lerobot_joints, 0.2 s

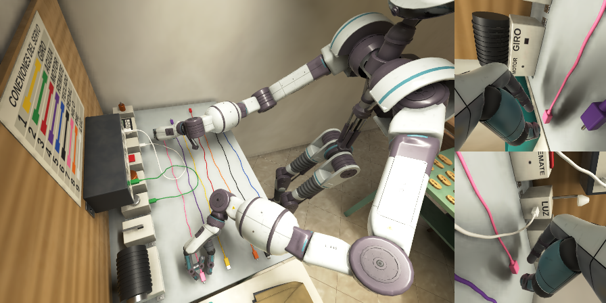R joints 48 7 -45 70 -26 -67 11, 858 -83 45, 31 -69 -65, 93 37 5, 11, tips 21 36 153, 23 80 155, 8 54 93. L joints 58 59 -79 96 8 -92 57, 612 564 47, -25 72 -64, -93 -37 -5, 12, tips 21 -36 153, 23 -81 155, 8 -55 93. Torso joints 554. Base. Camera 647 699 869, -12 -64 -76, -99 2 14
{"right_j1.pos": 47.9, "right_j2.pos": 7.2, "right_j3.pos": -45.4, "right_j4.pos": 69.7, "right_j5.pos": -25.6, "right_j6.pos": -66.7, "right_j7.pos": 10.8, "right_grip.pos": 10, "right_thumb_x.pos": 21.5, "right_thumb_y.pos": 35.7, "right_thumb_z.pos": 153.2, "right_index_x.pos": 23.3, "right_index_y.pos": 80.3, "right_index_z.pos": 154.8, "right_middle_x.pos": 8.4, "right_middle_y.pos": 54.5, "right_middle_z.pos": 92.7, "left_j1.pos": 58.2, "left_j2.pos": 59.2, "left_j3.pos": -79.4, "left_j4.pos": 95.8, "left_j5.pos": 7.7, "left_j6.pos": -91.5, "left_j7.pos": 56.8, "left_grip.pos": 10, "left_thumb_x.pos": 21.5, "left_thumb_y.pos": -35.5, "left_thumb_z.pos": 153.4, "left_index_x.pos": 23.3, "left_index_y.pos": -80.6, "left_index_z.pos": 155.2, "left_middle_x.pos": 8.3, "left_middle_y.pos": -54.6, "left_middle_z.pos": 92.5, "t1.pos": 553.9, "forward.pos": 0.0, "left.pos": 0.0, "turn_left.pos": 0.0}

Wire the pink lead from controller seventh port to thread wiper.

{"right_j1.pos": 47.8, "right_j2.pos": 7.1, "right_j3.pos": -45.5, "right_j4.pos": 69.5, "right_j5.pos": -25.7, "right_j6.pos": -66.4, "right_j7.pos": 10.9, "right_grip.pos": 9, "right_thumb_x.pos": 21.6, "right_thumb_y.pos": 35.5, "right_thumb_z.pos": 153.2, "right_index_x.pos": 22.9, "right_index_y.pos": 79.9, "right_index_z.pos": 154.8, "right_middle_x.pos": 8.4, "right_middle_y.pos": 54.6, "right_middle_z.pos": 92.6, "left_j1.pos": 58.1, "left_j2.pos": 59.2, "left_j3.pos": -79.4, "left_j4.pos": 95.8, "left_j5.pos": 7.8, "left_j6.pos": -91.1, "left_j7.pos": 56.7, "left_grip.pos": 10, "left_thumb_x.pos": 21.8, "left_thumb_y.pos": -35.4, "left_thumb_z.pos": 153.4, "left_index_x.pos": 23.3, "left_index_y.pos": -80.7, "left_index_z.pos": 155.2, "left_middle_x.pos": 8.3, "left_middle_y.pos": -53.8, "left_middle_z.pos": 92.6, "t1.pos": 553.8, "forward.pos": 0.2, "left.pos": 0.1, "turn_left.pos": 0.0}
